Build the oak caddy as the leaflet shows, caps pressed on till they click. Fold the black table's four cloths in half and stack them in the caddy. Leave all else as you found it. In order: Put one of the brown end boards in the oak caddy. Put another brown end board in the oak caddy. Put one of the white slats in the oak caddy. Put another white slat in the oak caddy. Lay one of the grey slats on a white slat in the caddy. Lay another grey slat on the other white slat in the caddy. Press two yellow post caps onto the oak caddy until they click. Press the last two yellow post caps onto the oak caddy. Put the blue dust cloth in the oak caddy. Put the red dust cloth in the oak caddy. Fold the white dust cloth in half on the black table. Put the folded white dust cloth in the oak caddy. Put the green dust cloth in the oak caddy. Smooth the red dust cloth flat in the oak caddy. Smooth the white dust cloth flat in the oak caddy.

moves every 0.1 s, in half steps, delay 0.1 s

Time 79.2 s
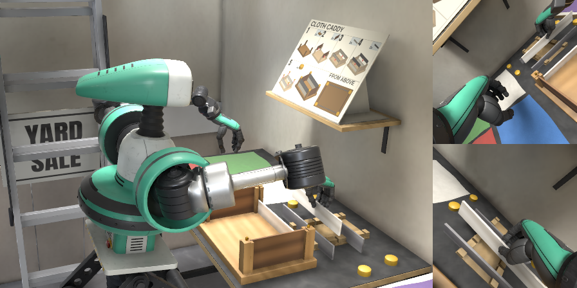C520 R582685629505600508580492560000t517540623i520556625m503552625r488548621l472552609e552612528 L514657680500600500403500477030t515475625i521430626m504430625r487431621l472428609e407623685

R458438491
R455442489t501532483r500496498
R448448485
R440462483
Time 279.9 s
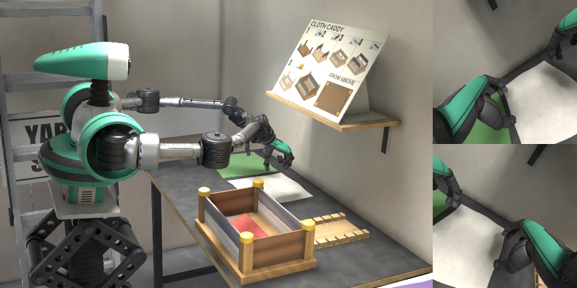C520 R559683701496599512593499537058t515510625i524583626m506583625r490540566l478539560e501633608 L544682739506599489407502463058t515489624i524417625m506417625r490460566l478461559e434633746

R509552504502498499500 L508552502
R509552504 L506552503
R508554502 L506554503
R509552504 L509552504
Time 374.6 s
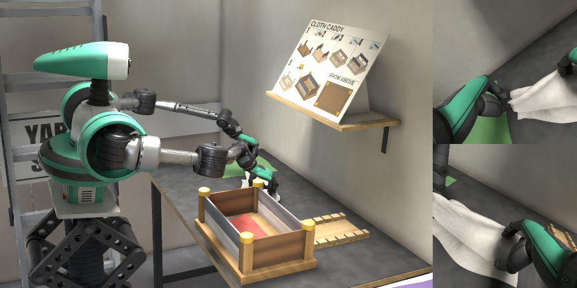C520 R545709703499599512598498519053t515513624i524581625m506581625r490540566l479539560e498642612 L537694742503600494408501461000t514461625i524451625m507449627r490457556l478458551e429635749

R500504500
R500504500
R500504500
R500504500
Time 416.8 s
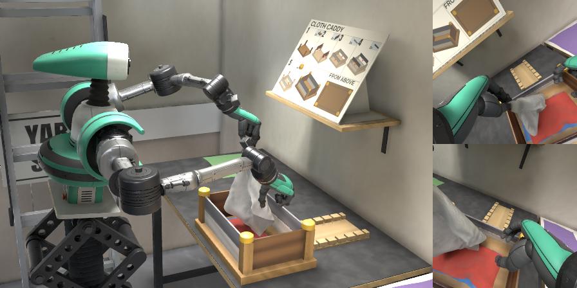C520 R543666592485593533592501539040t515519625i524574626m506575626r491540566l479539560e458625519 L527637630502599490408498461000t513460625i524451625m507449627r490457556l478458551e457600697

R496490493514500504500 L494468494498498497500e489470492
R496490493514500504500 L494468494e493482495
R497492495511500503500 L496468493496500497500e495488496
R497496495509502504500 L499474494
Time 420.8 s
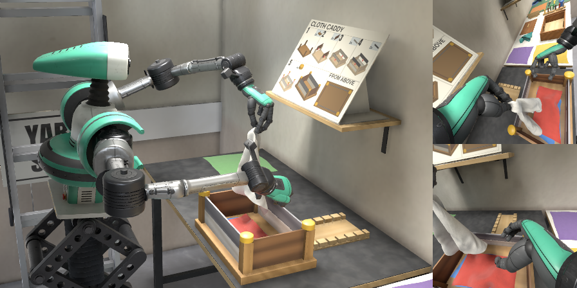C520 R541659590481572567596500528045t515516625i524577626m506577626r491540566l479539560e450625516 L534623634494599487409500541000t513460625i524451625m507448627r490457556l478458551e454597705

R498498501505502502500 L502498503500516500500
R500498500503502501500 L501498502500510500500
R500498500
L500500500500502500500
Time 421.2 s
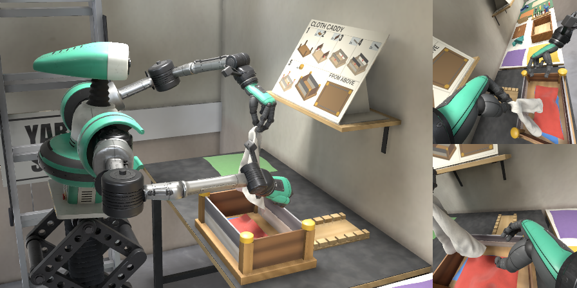C520 R541659590481570569597500526045t515516625i524577626m506577626r491540566l479539560e449625516 L535622634493599488414500551000t513460625i524451625m507448627r490457556l478458551e455598704

hold
hold
hold
hold
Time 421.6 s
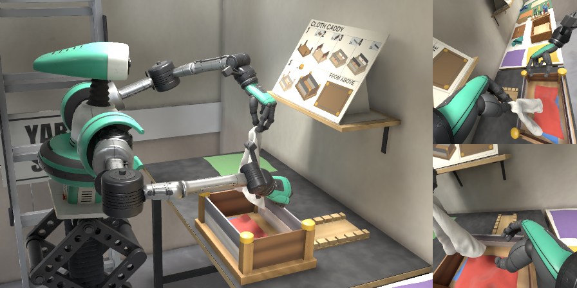C520 R540659590481570569597500526045t515516625i524577626m506577626r491540566l479539560e449625516 L535622634493599488414500551000t513460625i524451625m507448627r490457556l478458551e455598704

hold
hold
hold
hold
hold
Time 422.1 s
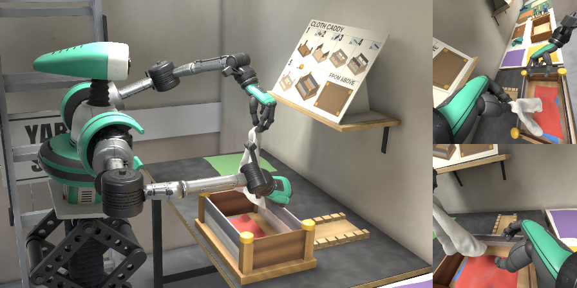C520 R540659590481570569597500526045t515516625i524577626m506577626r491540566l479539560e449625516 L535622634493599488414500551000t513460625i524451625m507448627r490457556l478458551e455598704

hold
hold
R498498501502502499500 L498498501500496500500
R497496504502504499500 L498498501500490500500
R497496506500506500500 L497500502500482500500
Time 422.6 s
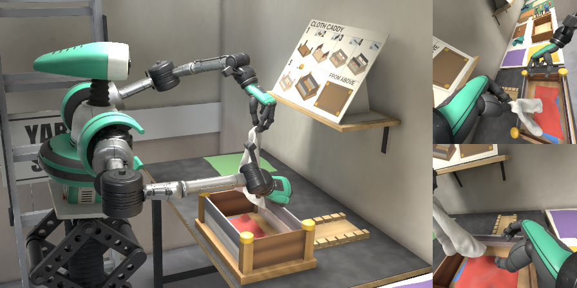C520 R540659591482569570597499525045t515516625i524577626m506577626r491540566l479539560e448625516 L535622634493599488413500549000t513460625i524451625m507448627r490457556l478458551e455598704

R496494509501510502500 L497498504500476500500
R496492509503512501500 L497498504499472498500
R494492510503512501500 L497498504499470498500
R495494512500512500500 L495498503502470499500
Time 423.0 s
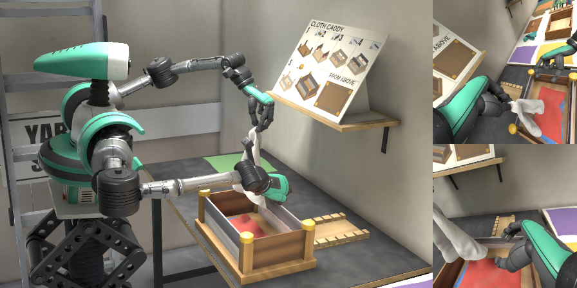C520 R540658593487568572598500518045t515516625i524577626m506577626r491540566l479539560e447625515 L535622635496599486405500532000t513460625i524451625m507448627r490457556l478458551e453595705

R496494514500512500500 L497498502502470499500e489474492
R495494512503510501500e489502497 L497498502500470500500
R495492512502510499500 L497498504500472500500
R495492512500512500500 L495500503500472500500
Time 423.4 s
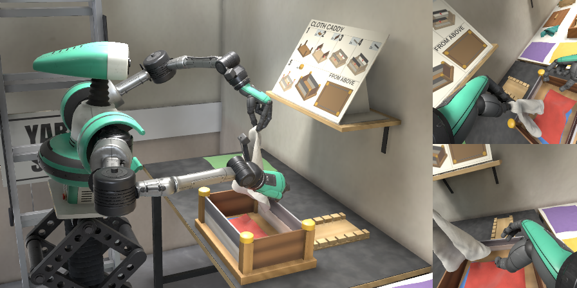C520 R539656595493568573600500510045t515516625i524577626m506577626r491540566l479539560e445624515 L534622636499599486400500509000t513460625i524451625m507449627r490457556l478458551e451590705

R496494514501510502500 L497498502500472500500
R496494514502510499500 L497500504500474500500e501498490
R498494513502510499500 L497498502500474500500
R495494512500510500500 L497498502500474500500
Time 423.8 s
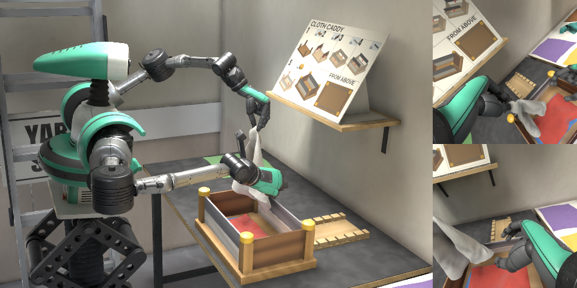C520 R538655598499567574600500501045t515516625i524577626m506577626r491540566l479539560e443623515 L533622636502599486401500489000t513460625i524451625m507449627r490457556l478458551e450588702

R495494512502510499500 L497500502502476499500
R496494514502510499500 L495500503502476499500e502500487
R496494514501510502500 L497498502500476500500
R496494514501510502500 L497500502500476500500e506506485
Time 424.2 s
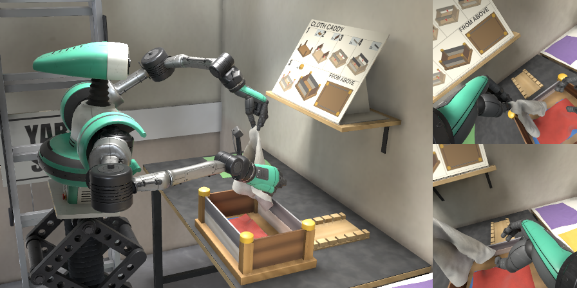C520 R538654601505566575600500494045t515516625i524577626m506577626r491540566l479539560e443621515 L533622637505599487404501470000t513460625i524451625m507449627r490457556l478458551e450587700

R498494513502508499500 L497500504500476500500
R498496513502508499500 L497498504500478500500
R496496514500510500500 L497498502500478500500
R496496514500510500500 L497500502500478500500
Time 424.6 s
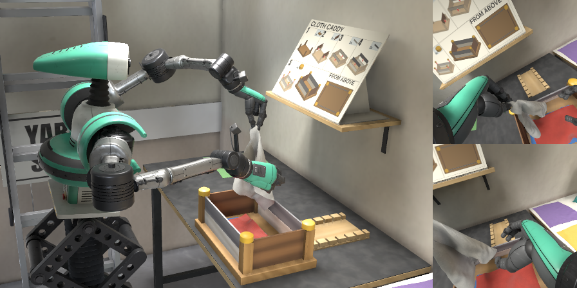C520 R537653604510565575599500487045t515516625i524577626m506577626r491540566l479539560e443621515 L532622637507599488411500454000t513460625i524451625m507449627r490457556l478458551e451588696

R496494514502508499500 L497498502500478500500
R497494515502508499500 L497498502500480500500
R497494515500508500500 L497500502500480500500e506508483
R497496515500508500500 L497500502500480500500
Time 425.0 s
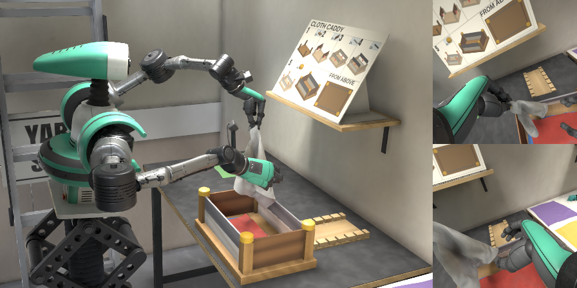C520 R537652607515565575598500480045t515516625i524577626m506577626r491540566l479539560e445621515 L532622638509599489420500441000t514460625i524451625m507449627r490457556l478458551e451587692

R498496513502508499500 L497500504500480500500
R498496513502508499500 L497498502500480500500
R496496514500506500500 L496498500500482500500
R498496513500506500500 L498498501502486499500
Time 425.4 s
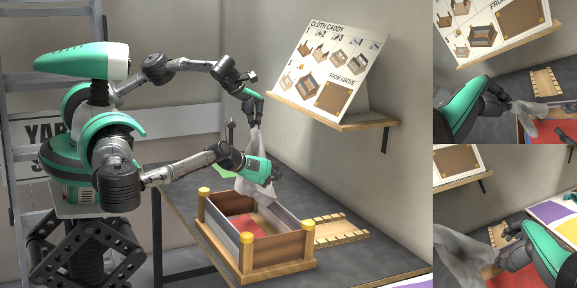C520 R537651610520564574597500475045t515516625i524577626m506577626r491540566l479539560e447622516 L531622638510599490430500429000t514460625i524451625m507449627r490457556l478458551e452588688

R500496512502506499500 L499500503502488499500
R499498507 L499500503500490500500
R498498505
L498498501500498500500
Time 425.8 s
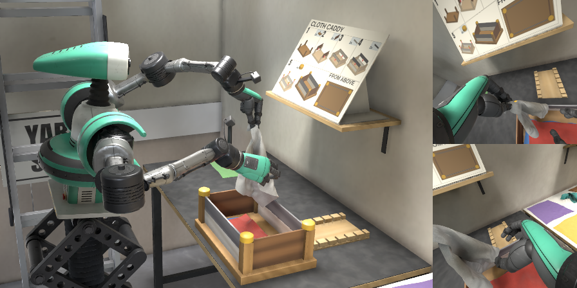C520 R537651612522564574596500472045t515516625i524577626m506577626r491540566l479539560e449622516 L531622639511599491436500424000t514460625i524451625m507449626r490457556l478458551e452589685

hold
hold
L500500500
hold
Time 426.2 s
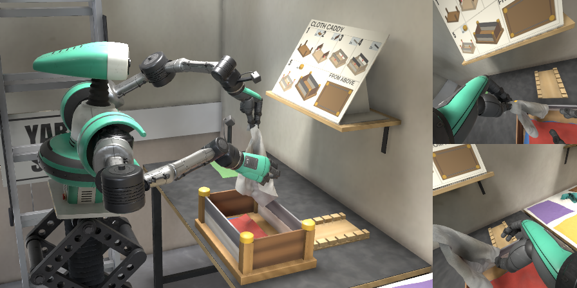C520 R536650612522564574596500472045t515516625i524577626m506577626r491540566l479539560e449622516 L531622639511599491436500423000t514460625i524451625m507449626r490457556l478458551e452589685

hold
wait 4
R499502503500502500500t500502500i499498500m500499500
R498504505500506500500t501507499i499496499m500497499r500500499l500500499
R497508511498508501500t500503500i500497500r499500500l500499500
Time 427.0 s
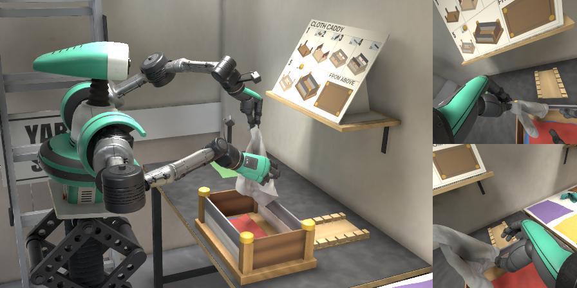C520 R536651612523564574596500471044t515517625i524576626m506576626r491540566l479539560e450623516 L531622639511599491436500423000t514460625i524451625m507449626r490457556l478458551e452589685

R497508515498508501500i500499500
R498512517500510500500
R498512517500512500500t500499500
R496512518500512500500l500501500
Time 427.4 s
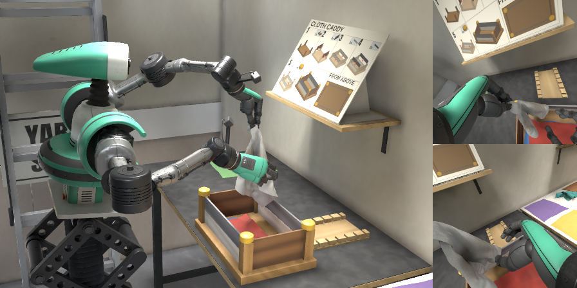C520 R536653615528564571593500464039t515520625i524574626m506574625r490540566l479538560e453623517 L531622639511599491436500423000t514460625i524451625m507449626r490457556l478458551e452589685

R496512518500512500500
R496512518500512500500
R498512517500512500500
R499510514498510501500
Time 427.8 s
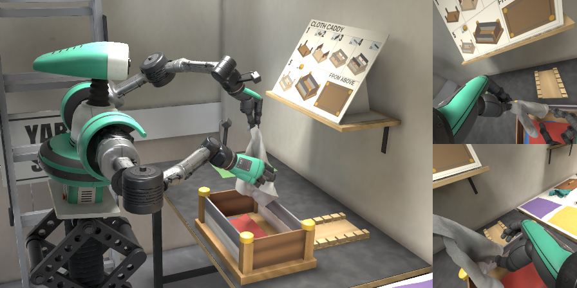C520 R536656619534564569589500455040t515519625i523574626m506574625r490540566l478539560e460625520 L531622639511599491436500423000t514460625i524451625m507449626r490457556l478458551e452589685

R498508513498508501500
R497506511500506500500
hold
R499500503500502500500
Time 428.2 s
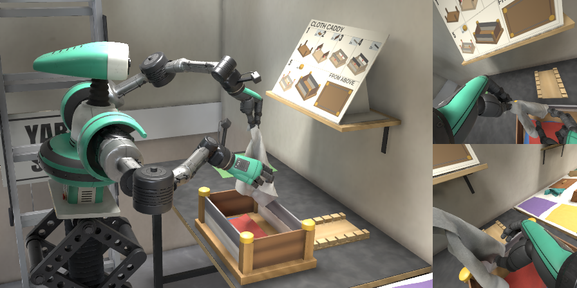C520 R536658621538565566587500450040t515519625i523574626m506574625r490540566l478539560e465626522 L531622639511599491436500423000t514460625i524451625m507449626r490457556l478458551e452589685

hold
hold
hold
R499502503
R500504504
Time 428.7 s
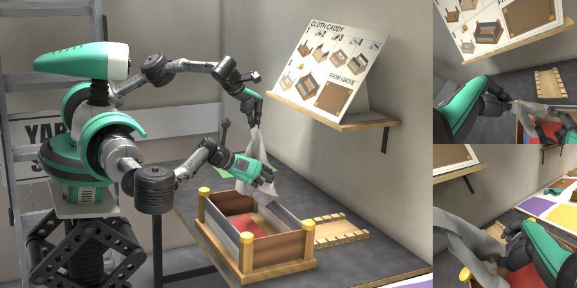C520 R536658622538565566586500450040t515519625i523574626m506574625r490540566l478539560e466626523 L531622639511599491436500423000t514460625i524451625m507449626r490457556l478458551e452589685

R499504507
R500506512
R501508513
R502508512
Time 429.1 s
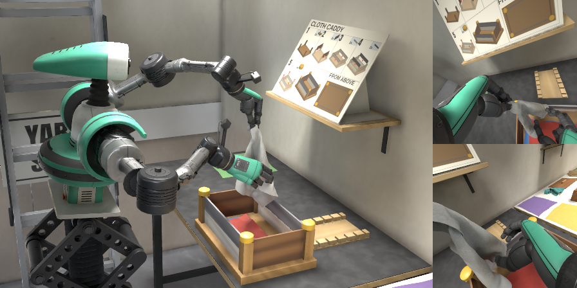C520 R536659623538565566586500450040t515519625i523574626m506574625r490540566l478539560e468627524 L531622639511599491436500423000t514460625i524451625m507449626r490457556l478458551e452589685

R502510512501500497500
R505510513
R505510513
R506510510
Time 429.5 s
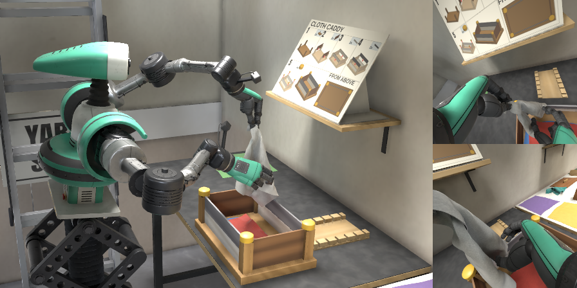C520 R536661626539564566587500450040t515519625i523574626m506574625r490540566l478539560e471628526 L531622639511599491436500423000t514460625i524451625m507449626r490457556l478458551e452589685

R505508509
R504506507
R501506506
R500504504
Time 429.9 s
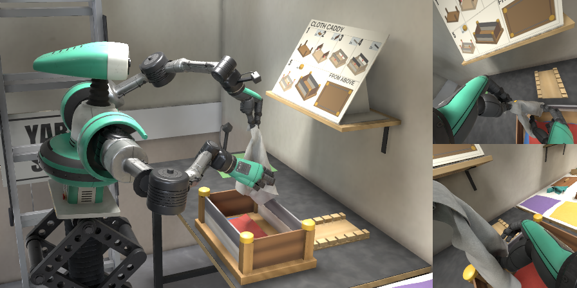C520 R538663628539564566587500450040t515519625i523574626m506574625r490540566l478539560e473629527 L531622639511599491436500423000t514460625i524451625m507449626r490457556l478458551e452589685

hold
hold
hold
hold
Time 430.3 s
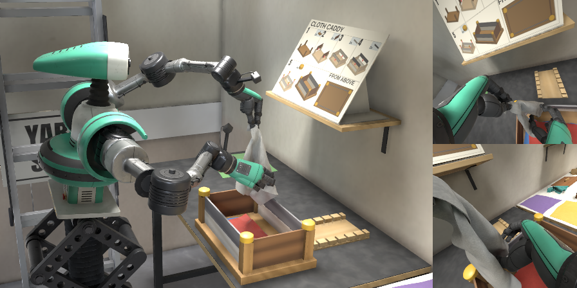C520 R538663629539564566587500450040t515519625i523574626m506574625r490540566l478539560e474629528 L531622639511599491436500423000t514460625i524451625m507449626r490457556l478458551e452589685

hold
R501500502t500503500i500497500m500498501
R502502503t500505500i500495500m500496501
R502502503t500505500i500495500m500496500
R501502502t500505500i500495500m500494500
R501502502t500505500i500495500m500494500
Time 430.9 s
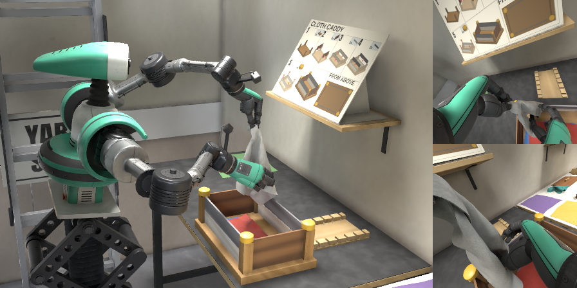C520 R538664629539564566587500450032t515523625i523570626m506571626r490540566l478539560e475629528 L531622639511599491436500423000t514460625i524451625m507449626r490457556l478458551e452589685

R502502503t500505500i500494500m500495500
Rt500505500i500494500m500494500
Rt500505500i500494500m500494500
Rt500505500i500494500m500495500
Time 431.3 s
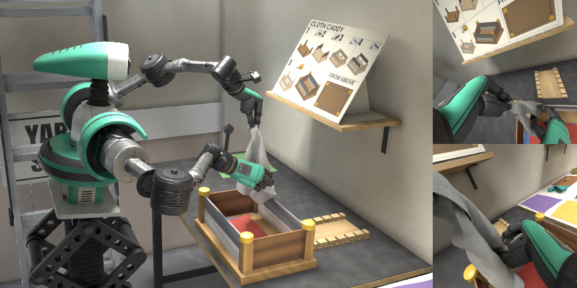C520 R539664630539564566587500450020t515529625i524563626m506564626r490540566l478539560e475630529 L531622639511599491436500423000t514460625i524451625m507449626r490457556l478458551e452589685

Rt500505500i500494500m500494500
Rt500505500i500494500m500494500
Rt500505500i500494500m500494500
Rt500505500i500494500m500494500
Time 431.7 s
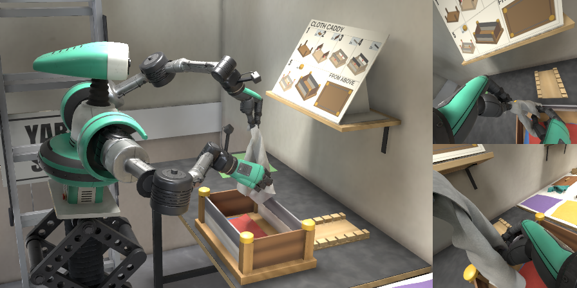C520 R539664630539564566587500450006t515535625i524556626m506557626r490540566l478539560e475630529 L531622639511599491436500423000t514460625i524451625m507449626r490457556l478458551e452589685

Rt500505500i500493499m500494500
Rt500506499i500493498m500494499
Rt500509499m500494499
Rt501519494i497491497m499491495r500501499l500500499
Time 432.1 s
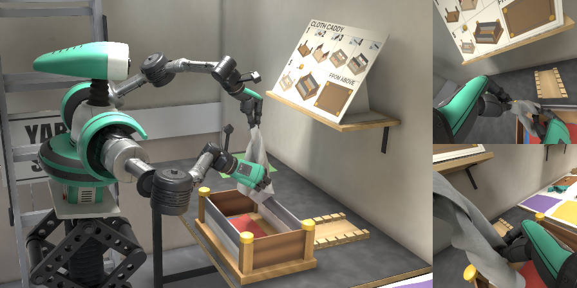C520 R539664630539564566587500450000t515537626i525551626m506552627r490540566l478539560e475630529 L531622639511599491436500423000t514460625i524451625m507449626r490457556l478458551e452589685

Rt503533485i494485493m498484490r501500497l501500497
Rt506544475i491478489m497477485
Rm498479486r500500497
Rr500500497l501500498
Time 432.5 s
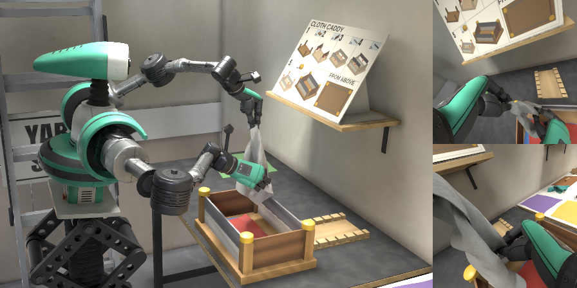C520 R539664630539564566587500450000t516539625i525549625m506550626r490540564l479539558e475630529 L531622639511599491436500423000t514460625i524451625m507449626r490457556l478458551e452589685

Rr500500497l500500498
Rr500500497l500500498
Rr500500497l500500498
Rl500501498
Rr500501497l500501498
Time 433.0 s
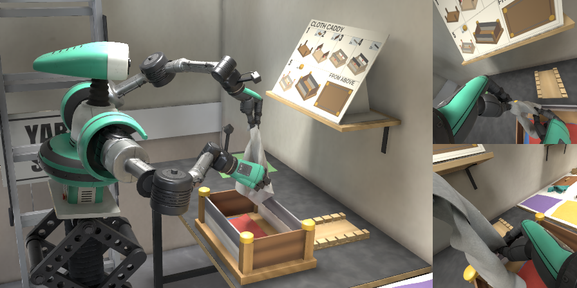C520 R539664630539564566587500450000t515539625i525548625m506550626r490540559l479540554e475630529 L531622639511599491436500423000t514460625i524451625m507449626r490457556l478458551e452589685

Rl500501498
Rl500501498
Rr499501499
Rl500501499
Rr499502499
R499498498500498500500
R500498496498498501500 L499498498500502500500
R501496490498496501500
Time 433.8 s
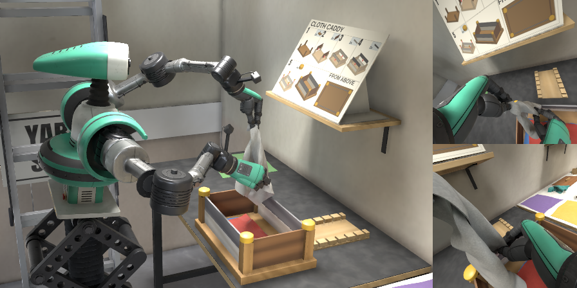C520 R539664629538564567587500450000t515539625i525548625m506550626r490542556l478542551e475630528 L531622639511599491436500423000t514460625i524451625m507449626r490457556l478458551e452589685

R505494484497494502500 L497500499500504500500
R505492481497492504500 L497500499500506500500
R504492479497490502500 L497500499498506501500
R504490479495490503500 L496500497498506501500
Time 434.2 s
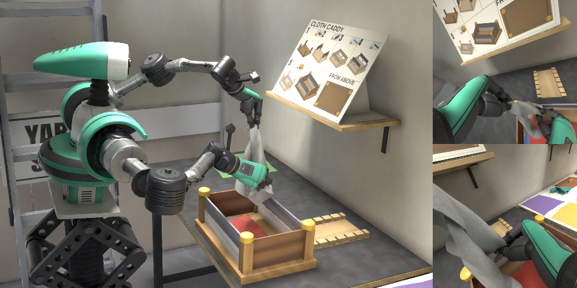C520 R539663627534566567589500454000t515540625i525548625m506550626r490543556l478542551e471628526 L531622638511599491433501425000t514460625i524451625m507449626r490457556l478458551e452589686

R506490478495490503500 L496500497500506500500
R504490479495490503500 L497502499500506500500
R504488479495492503500 L497502499500506500500
R504488479495492503500 L496500497500506500500
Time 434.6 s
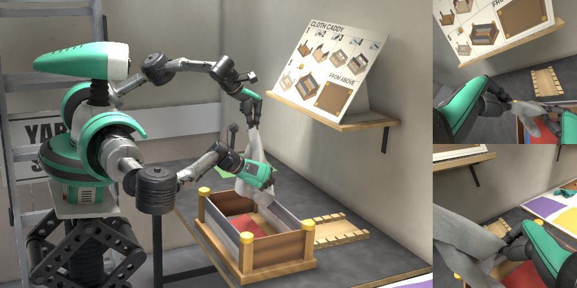C520 R540662622528569567592500461000t515540625i525548625m506550626r490543556l478542551e466626523 L530622638510599490430500429000t514460625i524451625m507449627r490457556l478458551e452588688

R503488480495490503500 L498500497500506500500
R503488480494490501500m498480487 L498502497500506500500
R504488482494490501500 L497502499500506500500
R505488481495490503500 L497500499498506501500
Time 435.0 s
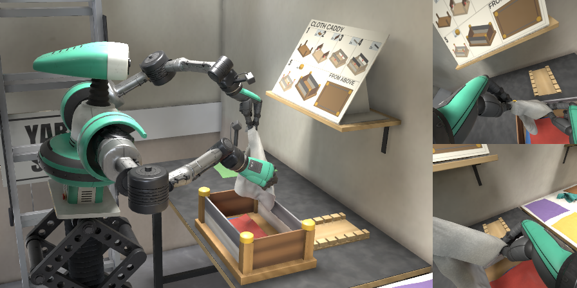C520 R541659617522572565595500468000t515540625i525549625m506550625r490543556l478542551e462625521 L530623637509599490427500432000t514460625i524451625m507449627r490457556l478458551e452588689

R504486482493490504500 L496500497498506501500
R504484482492490502500 L496502497500508500500
R504484482492490502500 L496502497502508499500
R504486482492488502500 L496502497500506500500
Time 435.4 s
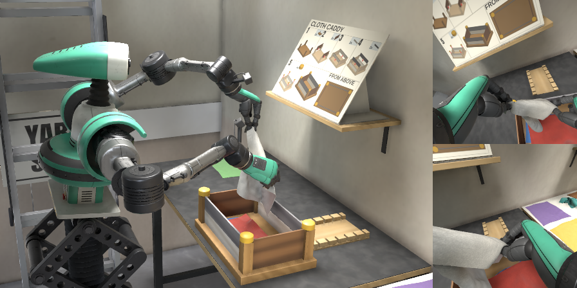C520 R542656613516576563597500475000t516540625i525549625m506550625r490543556l478542551e460624520 L529623637509599489423500436000t514460625i524451625m507449627r490457556l478458551e452588692

R504486482492488502500 L496500497501506502500
R502484483492490502500 L496500497501506502500
R502482483491490500500 L496502497500506500500
R502482483491488500500 L496502497500506500500
